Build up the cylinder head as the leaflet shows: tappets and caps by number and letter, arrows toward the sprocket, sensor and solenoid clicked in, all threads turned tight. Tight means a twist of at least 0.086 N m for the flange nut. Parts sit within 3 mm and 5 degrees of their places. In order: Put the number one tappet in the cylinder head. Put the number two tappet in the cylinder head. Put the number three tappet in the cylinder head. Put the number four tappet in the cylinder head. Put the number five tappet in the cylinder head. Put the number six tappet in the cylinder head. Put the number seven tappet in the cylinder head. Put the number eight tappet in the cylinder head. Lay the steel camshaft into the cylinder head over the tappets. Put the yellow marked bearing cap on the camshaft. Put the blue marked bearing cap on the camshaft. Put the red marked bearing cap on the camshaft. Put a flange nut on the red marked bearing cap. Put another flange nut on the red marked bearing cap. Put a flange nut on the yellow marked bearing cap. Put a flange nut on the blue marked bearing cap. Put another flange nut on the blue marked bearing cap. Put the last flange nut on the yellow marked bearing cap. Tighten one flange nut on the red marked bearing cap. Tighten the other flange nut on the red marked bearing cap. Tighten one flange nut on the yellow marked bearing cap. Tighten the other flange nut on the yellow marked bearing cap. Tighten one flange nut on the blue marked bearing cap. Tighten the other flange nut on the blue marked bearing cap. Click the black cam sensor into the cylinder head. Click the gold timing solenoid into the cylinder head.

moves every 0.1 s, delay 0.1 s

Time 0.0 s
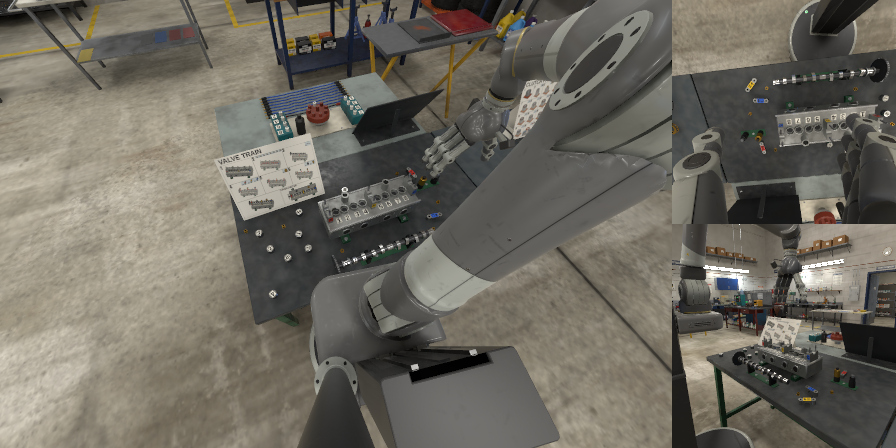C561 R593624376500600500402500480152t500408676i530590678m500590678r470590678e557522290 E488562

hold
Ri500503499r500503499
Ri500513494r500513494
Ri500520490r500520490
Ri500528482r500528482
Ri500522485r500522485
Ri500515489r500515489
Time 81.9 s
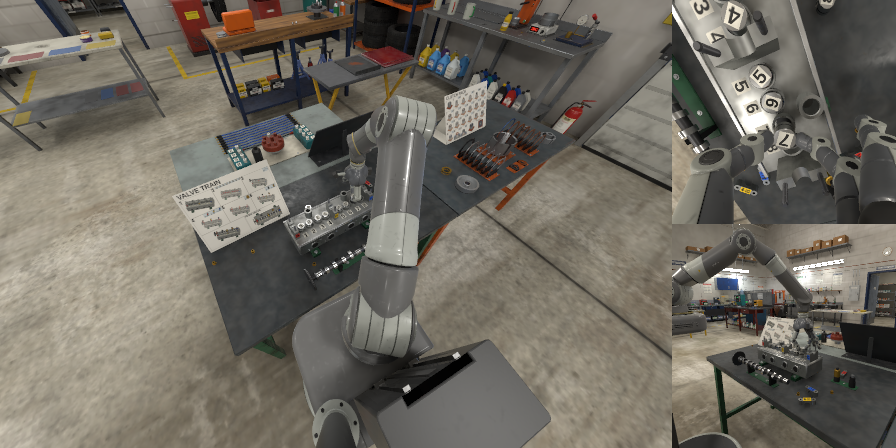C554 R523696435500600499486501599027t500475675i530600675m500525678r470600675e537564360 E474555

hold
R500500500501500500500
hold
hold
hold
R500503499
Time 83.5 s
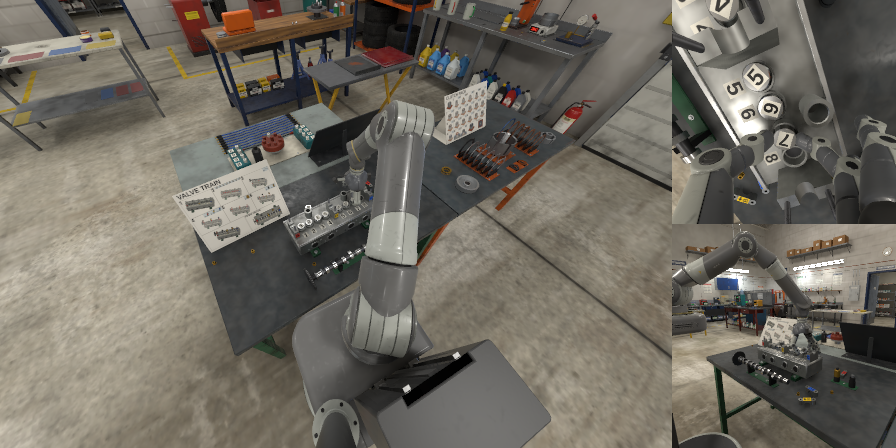C554 R523703434500600500487500599027t500475675i530600675m500525678r470600675e537568362 E474555

Rt500502499m500496499
Rt500499500m500501500
Rt500498500m500502500
Rt500497500m500503500
Rt500496500m500504500
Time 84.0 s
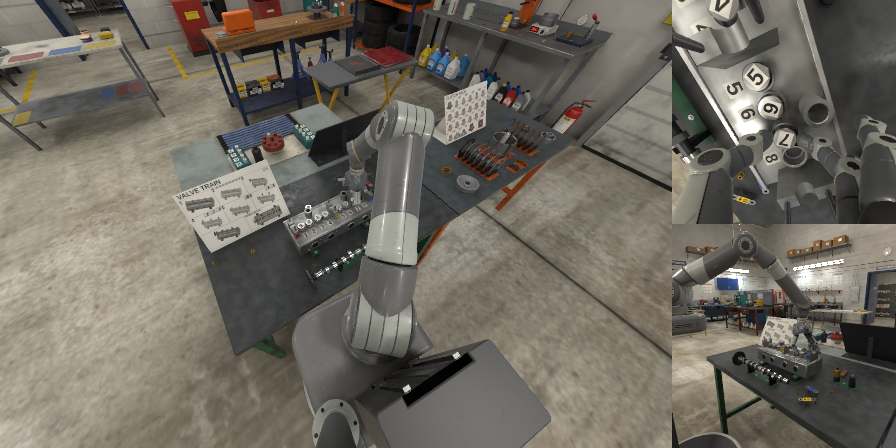C554 R523703434500600500487500599031t500473675i530600675m500527678r470600675e537568362 E474555

hold
Rt500496500i500511493r500511493
Ri500518488r500518488
Ri500519487r500519487
Ri500515489r500515489
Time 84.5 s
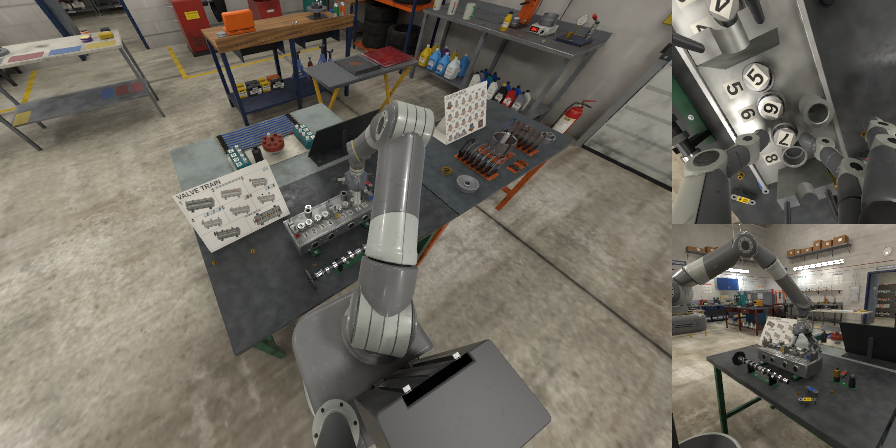C554 R523703434500600500487500599039t500468675i530612667m500531678r470612667e537568362 E474555

R500496500t500499500i500509493r500509493
R500491500i500505495r500505496
R500488500r500502498
R500489499i500502498r500501499
R500494499r500501499
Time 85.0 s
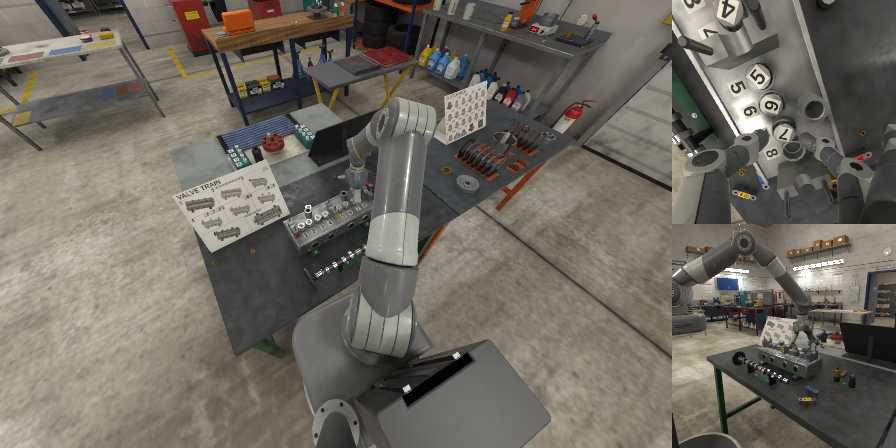C554 R523699434500600501487499599040t500467676i530623658m500531678r470623658e537566361 E474555

R500498500r500503497
hold
hold
R498491500
R495480501t500499500m500501500
R483470503500502500500
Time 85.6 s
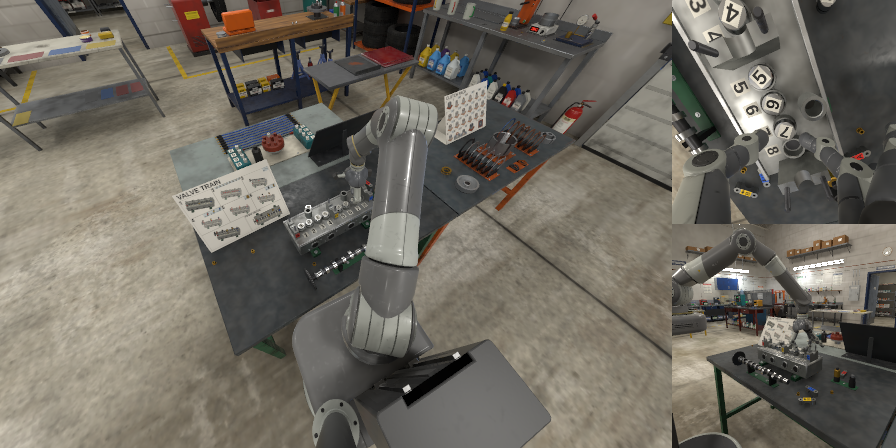C554 R523696434500600500487500599040t500467676i530625657m500531678r470622659e537564359 E474555

R469467505499505500500
R454474508499507499500
R444486510500508499500
R440502510500508500500
R443517510500509500500
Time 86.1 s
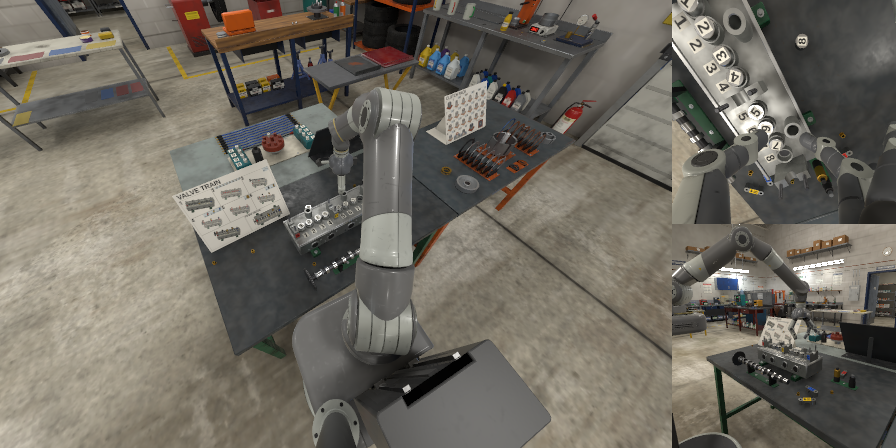C554 R503683438500600500497500600042t500466676i530625657m500531678r470622659e525560358 E474555

R450532509500509500500e472531518
R455541509501508500500
R460547507501508501500
R463548506501507501500
R469544506501506500500
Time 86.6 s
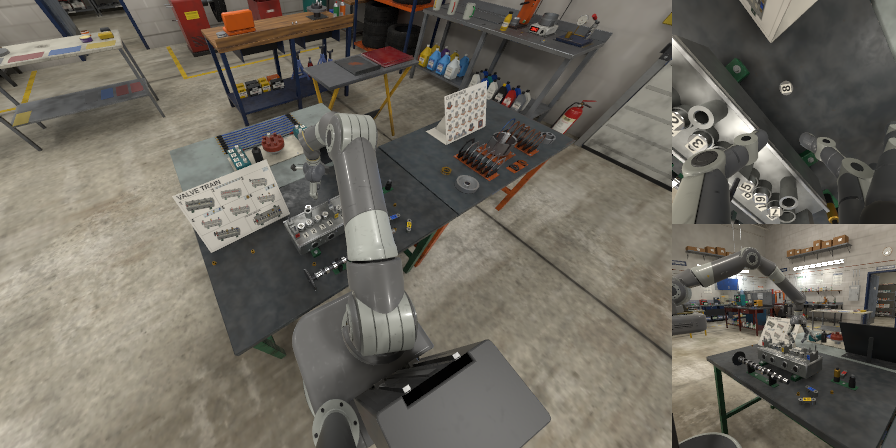C554 R476700442500600499514501599042t500466676i530625657m500531678r470622659e508577367 E474555

R476537505501505500500
R486527503501503501500
R495517501
R500508501
hold
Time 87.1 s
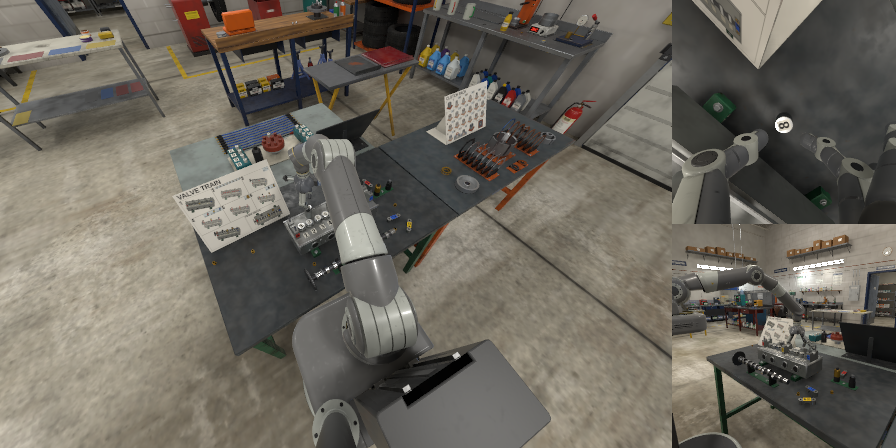C554 R465718444500600499522501598042t500466676i530625657m500531678r470622659e500594370 E474555

hold
hold
hold
R500507500
R500514500
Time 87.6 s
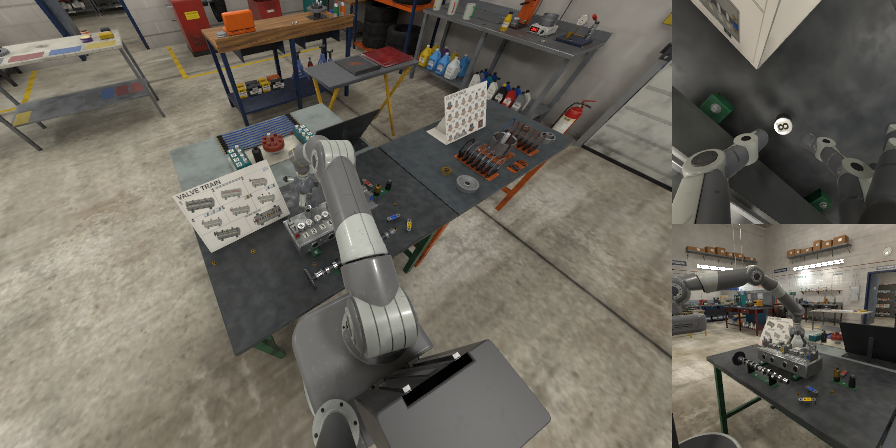C554 R465719445500600500521500598042t500466676i530625657m500531678r470622659e500594371 E474555

R500519500
R500520500
R501517499
R500512500
R500506501
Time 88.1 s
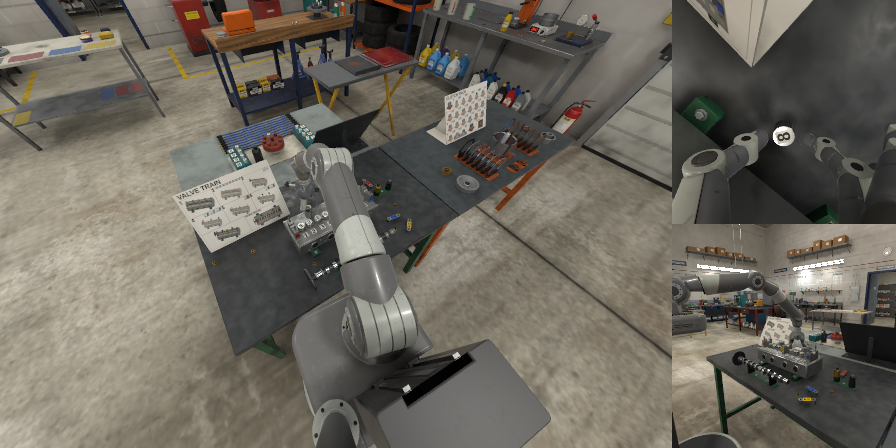C554 R465728444500600499521501598042t500466676i530625657m500531678r470622659e499602372 E474555

R500502500
hold
Rt500503500m500496500r500502498
Rt500510500m500495500
Rm500495500
Rt500504500m500495500r500503497
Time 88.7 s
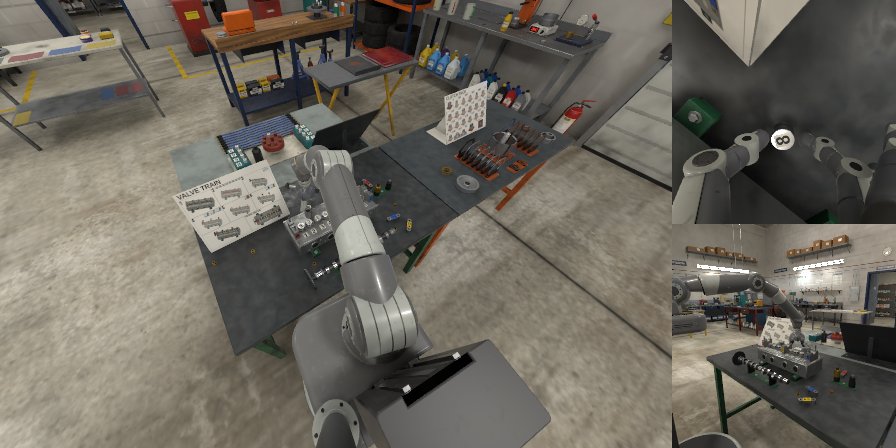C554 R465730445500600500521500598037t500469676i530625657m500529678r470621660e499603372 E474555

Rt500503500m500495500
Ri500499501m500497499
Rt500506498i500495504m500492497r500501499
Rt500509497i500493506m500487495r500497502
Rt500510497i500493506m500486495r500494505
Ri500492506r500493505
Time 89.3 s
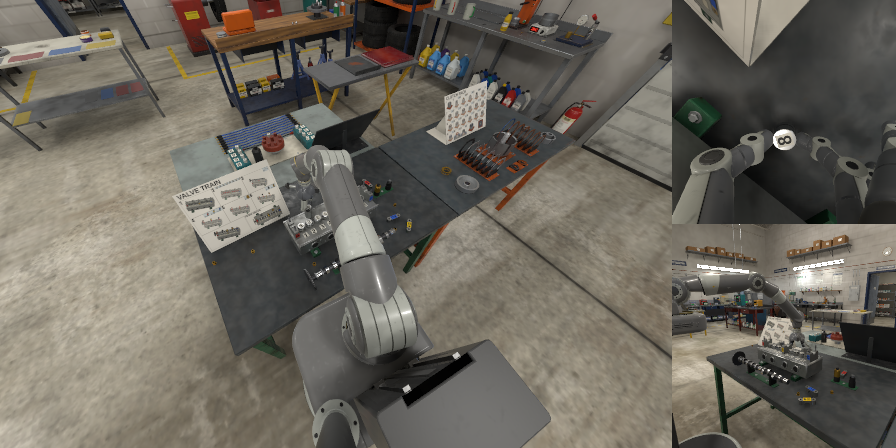C554 R465730444500600500521500598027t500475675i530621660m500525678r470618662e499603372 E474555

Ri500492506m500486496r500495504
Ri500492506r500496503
Ri500492505r500495504
R500498500i500492505r500497502
R500492500i500492505
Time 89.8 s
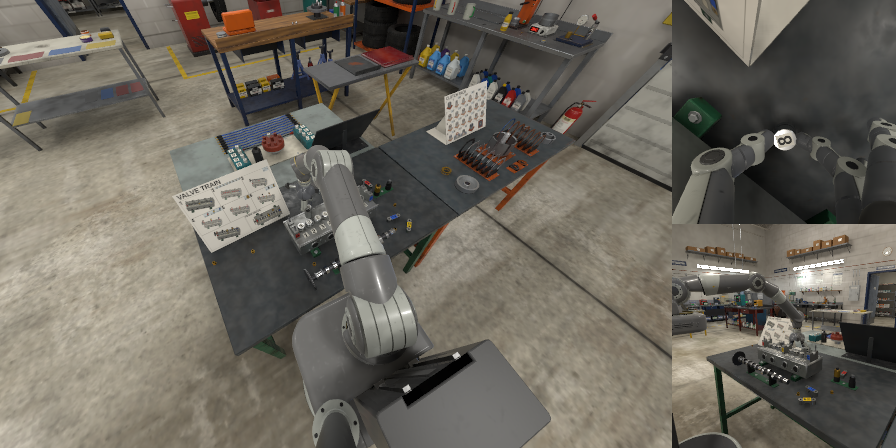C554 R465730444500600500521500598027t500475675i530610669m500525678r470610669e499603372 E474555

R501483500i500492505r500499500
R504467500500499500500
R509454499500497500500i500496502r500498501
R521450498500492500500r500495503e521458493
R533452498500487500500
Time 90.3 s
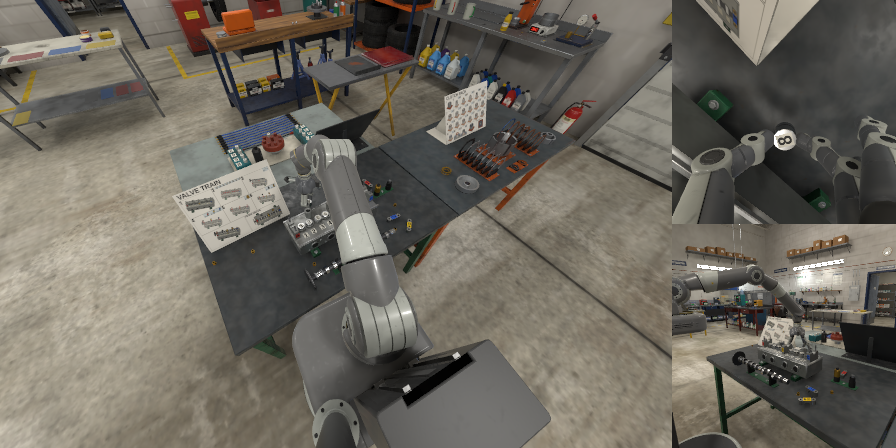C554 R467716444500600500519500598026t500475675i530599675m500525678r470606671e501591370 E474555

R542456498499485500500i500499500
R546460497499483500500
R550466496499482499500i500498501r500498501
R555473496499481499500i500497501
R558483496499481500500
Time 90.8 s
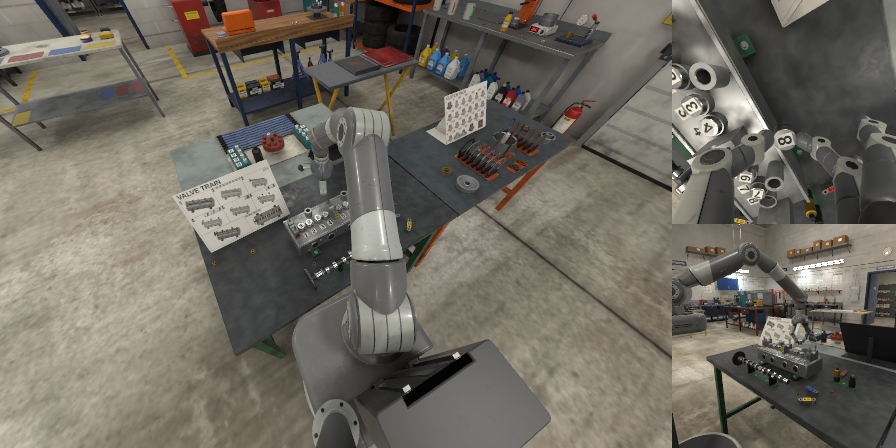C554 R489693443500600501490499599026t500475675i530597675m500525678r470601674e518570364 E474555

R560492497499481500500
R558501497499482500500
R555508496499483499500e535503497
R546513496499487499500
R535514497500491500500
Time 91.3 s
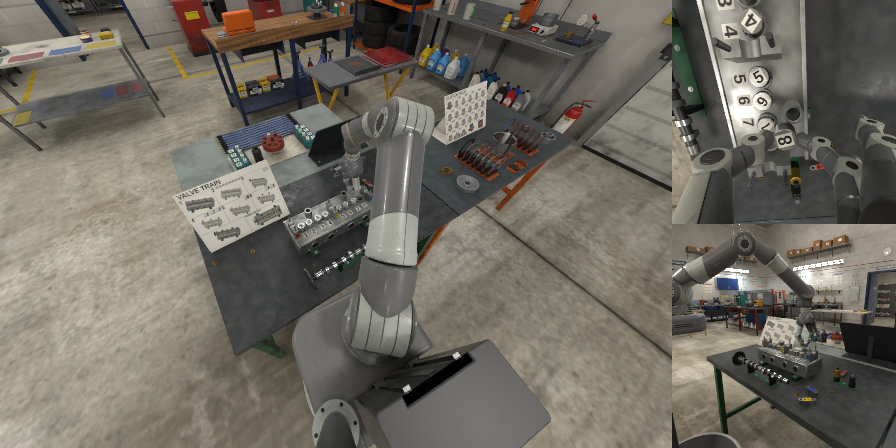C554 R521690441500600500455500589026t500475675i530595676m500525678r470601674e538566361 E474555

R520513499500494500500
R508510500
R501506500
R500502500
hold
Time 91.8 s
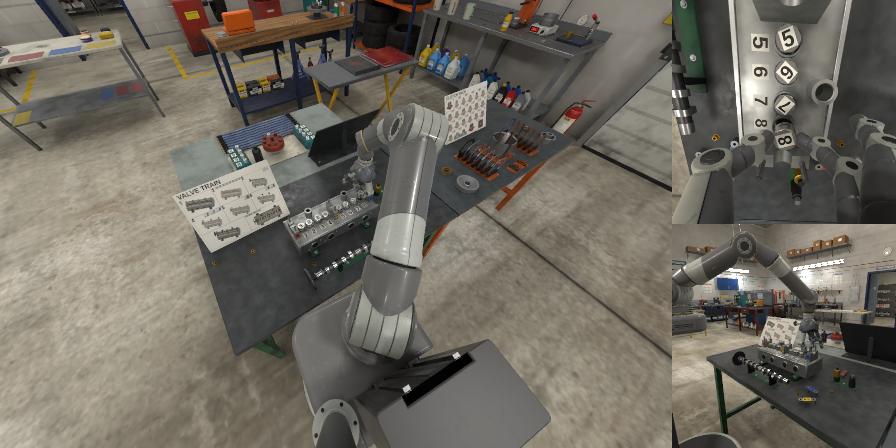C554 R531697440500600500447500585026t500475675i530595676m500525678r470600674e545569361 E474555

R500500500
hold
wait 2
R501504499
R501508498
R501510498
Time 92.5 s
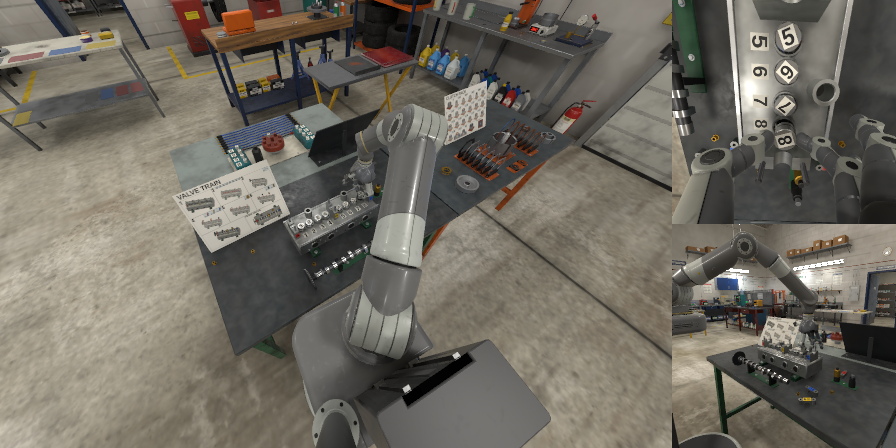C554 R531698440500600500447500585026t500475675i530595676m500525678r470600674e544570362 E474555

R500509500
R500509500500499500500
R500509500
R500505500
hold
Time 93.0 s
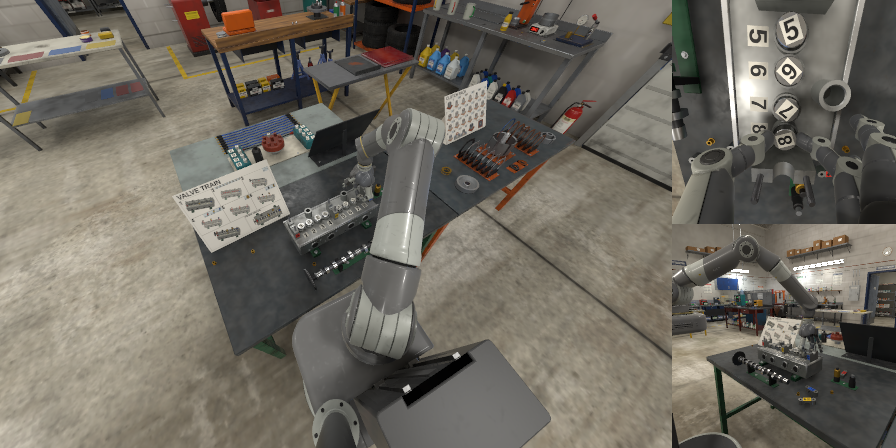C554 R531703440500600500446500584026t500475675i530595676m500525678r470600674e545573363 E474555

R500500499
hold
Rt500507498m500489497r500499500
Rt500502499m500496499
Rt500499500m500501500r500501500
Rt500498500m500502500r500501500
Rt500497500m500503500
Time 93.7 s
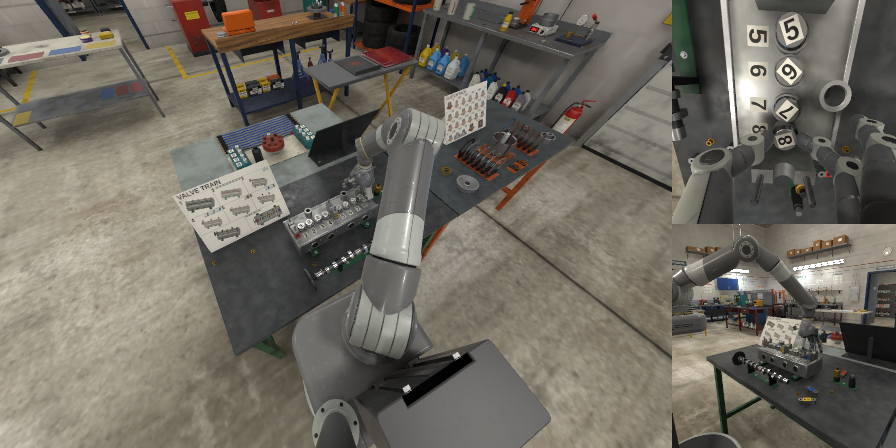C554 R531703440500600500446500584028t500475675i530595676m500526678r470600674e545573363 E474555

Rt500495500m500504500
Rt500494500i500514492m500505500r500511493
Ri500517491m500502500r500513492
Ri500517490r500514491
R500500500t500498500i500515490r500511492
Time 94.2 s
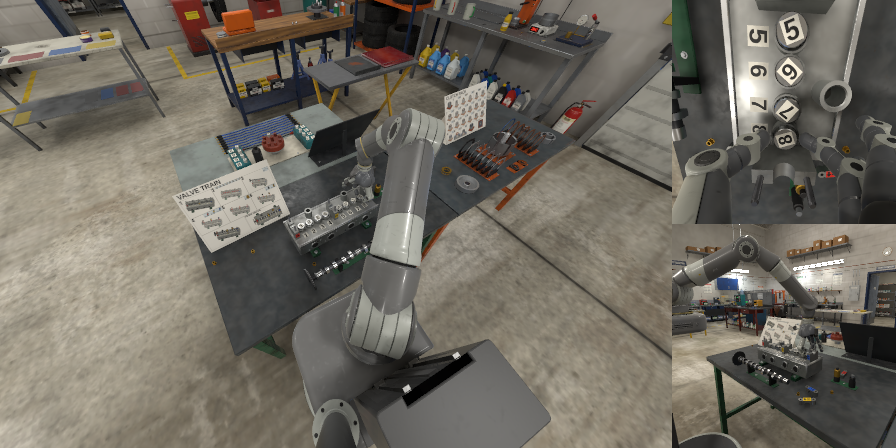C554 R531703440500600500446500584040t500469676i530605671m500531678r470608670e545573363 E474555

R500499500i500513490r500507494
R500496500i500510492r500506495
R500491500i500507495r500505496
R500488500r500509492
R500489500r500505496
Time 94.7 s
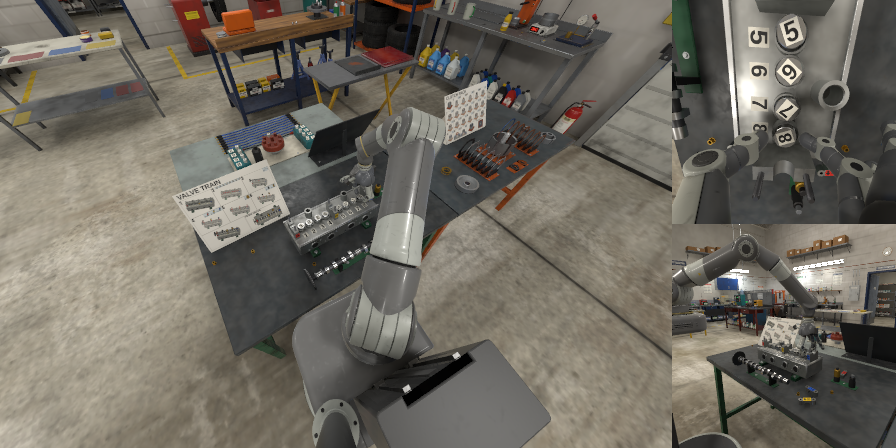C554 R531701440500600500446500584041t500467676i530623658m500531678r470619662e545572362 E474555

R500494500r500503497
R500498500
Rr500501499
Rr500504497
R500498500
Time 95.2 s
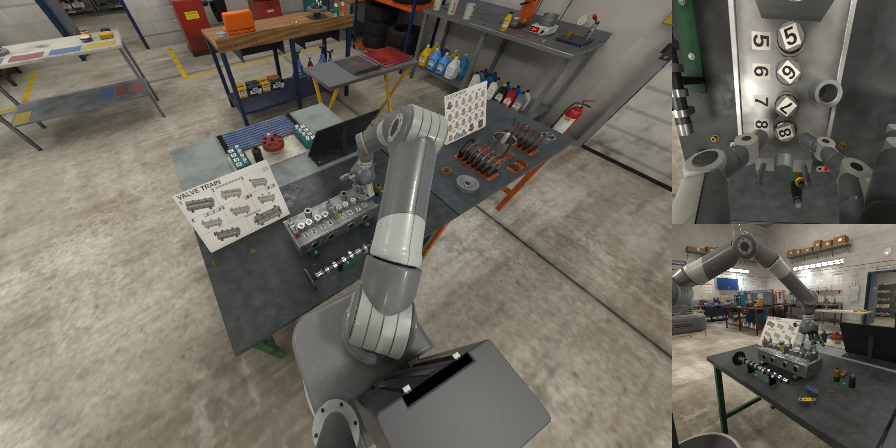C554 R531698440500600500446500584041t500467676i530625657m500531678r470622660e545570362 E474555

R500492500r500502498
R500484500
R500474500
R500468499
R499474500
